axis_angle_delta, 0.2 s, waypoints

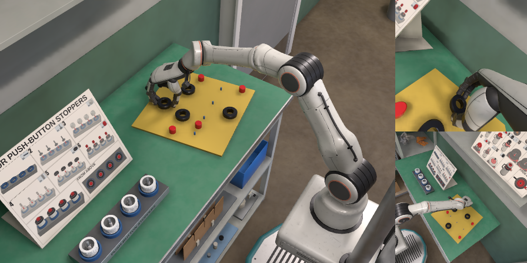R 808 -54 33, 3 1 -100, 96 27 3, 49, tips 21 32 176, 34 101 178, 9 102 178, -14 57 88, -30 57 79. Base. Camera 15 884 1201, 38 -56 -74, -83 -56 0

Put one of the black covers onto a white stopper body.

position: 0.0 0.1 1.7; gripper: 3.4; thumb: 0.3 3.0 -0.8; index: -0.2 -1.7 -0.4; middle: 0.0 -1.6 -0.5; ring: 0.0 0.1 -0.4; little: 0.1 0.1 -0.3
base: 0.0 0.0 0.0
